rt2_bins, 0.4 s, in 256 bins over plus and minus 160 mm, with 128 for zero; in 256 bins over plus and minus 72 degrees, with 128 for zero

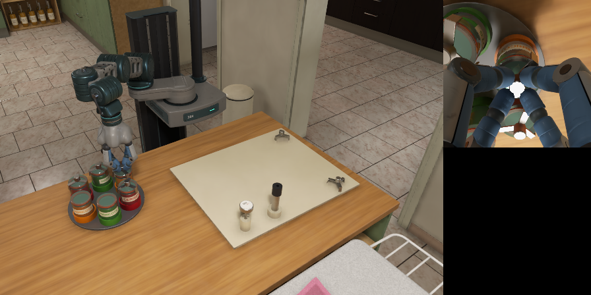R 429 -417 107, 4 0 -100, 85 52 3, 16, tips 0 -17 156, 17 0 157, 0 18 157, -17 0 156. Base. Camera 1382 -676 847, -67 46 -58, 56 83 0

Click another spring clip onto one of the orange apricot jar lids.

0 128 128 128 128 128 128 203 128 121 129 134 128 129 128 133 128 123 128 128 128 128 128
